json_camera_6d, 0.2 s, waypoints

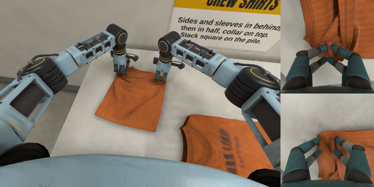R 113 -90 694, 0 49 87, -30 83 -47, 36, tips 18 -26 131, 19 26 131, -19 26 131, -19 -25 131. L -96 -130 717, 0 50 87, -31 83 -47, 7, tips 18 16 128, 19 -7 126, -19 -8 126, -19 8 127. Base. Head 6 60. Camera 1399, 0 -49 -87
{"right": {"position": [0.113, -0.090, 0.694], "rotation": [0.953, 0.265, -0.147, -0.303, 0.829, -0.470], "gripper": 0.036, "thumb": [0.018, -0.026, 0.131], "index": [0.019, 0.026, 0.131], "middle": [-0.019, 0.026, 0.131], "ring": [-0.019, -0.025, 0.131]}, "left": {"position": [-0.096, -0.130, 0.717], "rotation": [0.952, 0.266, -0.154, -0.307, 0.827, -0.471], "gripper": 0.007, "thumb": [0.018, 0.016, 0.128], "index": [0.019, -0.007, 0.126], "middle": [-0.019, -0.008, 0.126], "ring": [-0.019, 0.008, 0.127]}, "base": [0.000, 0.000, 0.000], "head": [0.101, 1.050]}

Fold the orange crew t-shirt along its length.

{"right": {"position": [0.115, -0.105, 0.679], "rotation": [0.953, 0.265, -0.147, -0.303, 0.830, -0.469], "gripper": 0.036, "thumb": [0.018, -0.026, 0.131], "index": [0.019, 0.026, 0.131], "middle": [-0.019, 0.026, 0.131], "ring": [-0.019, -0.026, 0.130]}, "left": {"position": [-0.094, -0.146, 0.702], "rotation": [0.951, 0.267, -0.153, -0.308, 0.828, -0.469], "gripper": 0.011, "thumb": [0.018, 0.017, 0.130], "index": [0.019, -0.011, 0.129], "middle": [-0.019, -0.012, 0.129], "ring": [-0.019, 0.012, 0.130]}, "base": [0.000, 0.000, 0.000], "head": [0.101, 1.049]}
